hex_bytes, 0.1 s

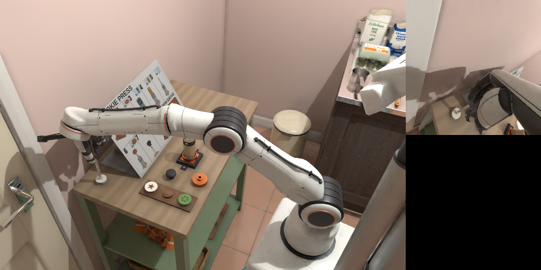R -389 899 865, 0 100 0, -17 0 99, 24, tips 22 44 176, 33 90 178, 9 89 178, -14 57 94, -30 56 85. Base. Camera 1057, 0 68 73, 100 0 0

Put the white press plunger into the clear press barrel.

800800800800800800D2C800800800800800800800800800800800800800800800800800800
